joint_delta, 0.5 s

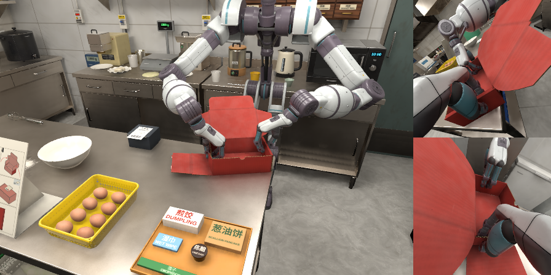R joints 71 32 -59 79 82 -80 -50, 707 -110 822, -14 -17 -98, 2 99 -17, 0, tips 15 44 153, 31 56 150, 6 67 152. L joints 51 43 -42 108 70 -62 -26, 629 109 859, 3 -8 -100, -39 92 -8, 3, tips 22 -46 153, 30 -69 155, 6 -70 154. Torso joints 504. Base. Camera 1638 207 1464, -82 -30 -49, -33 94 -2

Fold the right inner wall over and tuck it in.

R500496499488501498500501t510533487i499493496m501492498 L550471490405591456353497t503473489i499520491m500509496 B500500500
